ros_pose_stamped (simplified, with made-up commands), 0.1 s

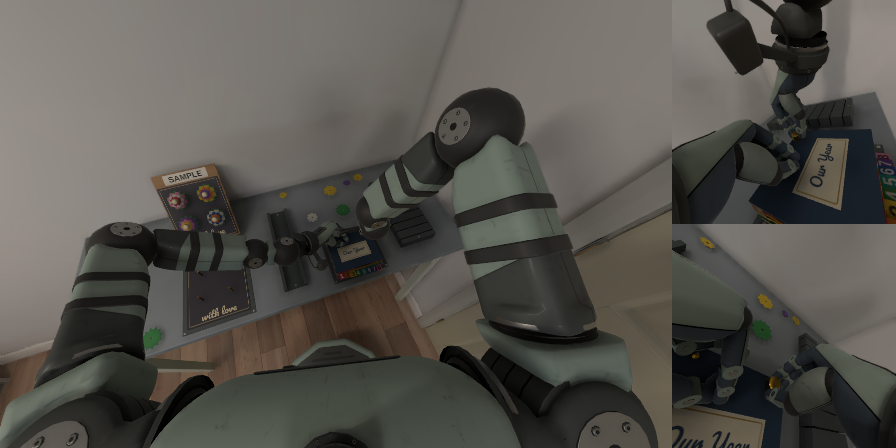R 492 -127 62, -1 1 -100, 98 -19 -1, 9, tips 13 27 104, 18 51 106, 5 45 104, -8 36 46. L 454 -65 64, -2 -59 -80, -84 45 -31, 0, tips 13 -35 104, 20 -41 105, 5 -41 104, -9 -35 50. Base. Head -6 57. Camera 124 -7 685, 53 -5 -84, -10 -99 0
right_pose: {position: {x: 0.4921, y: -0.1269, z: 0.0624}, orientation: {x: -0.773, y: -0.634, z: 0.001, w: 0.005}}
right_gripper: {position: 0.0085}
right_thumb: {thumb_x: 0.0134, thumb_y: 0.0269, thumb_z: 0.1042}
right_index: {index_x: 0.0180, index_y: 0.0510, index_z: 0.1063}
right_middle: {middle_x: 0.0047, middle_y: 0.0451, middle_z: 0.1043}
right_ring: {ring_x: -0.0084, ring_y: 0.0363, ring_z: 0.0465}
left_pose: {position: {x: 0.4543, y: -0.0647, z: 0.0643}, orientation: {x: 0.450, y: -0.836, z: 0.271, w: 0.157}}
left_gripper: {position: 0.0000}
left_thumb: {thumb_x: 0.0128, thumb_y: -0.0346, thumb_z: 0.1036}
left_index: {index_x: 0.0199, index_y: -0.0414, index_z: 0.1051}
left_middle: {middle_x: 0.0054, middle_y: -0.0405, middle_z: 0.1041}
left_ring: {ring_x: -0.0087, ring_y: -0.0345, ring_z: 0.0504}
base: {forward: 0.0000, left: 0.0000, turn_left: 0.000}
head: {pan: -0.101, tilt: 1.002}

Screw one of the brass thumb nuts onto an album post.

right_pose: {position: {x: 0.4922, y: -0.1254, z: 0.0628}, orientation: {x: -0.869, y: -0.494, z: 0.000, w: 0.005}}
right_gripper: {position: 0.0000}
right_thumb: {thumb_x: 0.0133, thumb_y: 0.0499, thumb_z: 0.0942}
right_index: {index_x: 0.0168, index_y: 0.0312, index_z: 0.0981}
right_middle: {middle_x: 0.0046, middle_y: 0.0377, middle_z: 0.1010}
right_ring: {ring_x: -0.0084, ring_y: 0.0363, ring_z: 0.0464}
left_pose: {position: {x: 0.4534, y: -0.0640, z: 0.0600}, orientation: {x: 0.450, y: -0.837, z: 0.268, w: 0.157}}
left_gripper: {position: 0.0004}
left_thumb: {thumb_x: 0.0127, thumb_y: -0.0376, thumb_z: 0.1033}
left_index: {index_x: 0.0199, index_y: -0.0402, index_z: 0.1050}
left_middle: {middle_x: 0.0053, middle_y: -0.0401, middle_z: 0.1044}
left_ring: {ring_x: -0.0088, ring_y: -0.0347, ring_z: 0.0499}
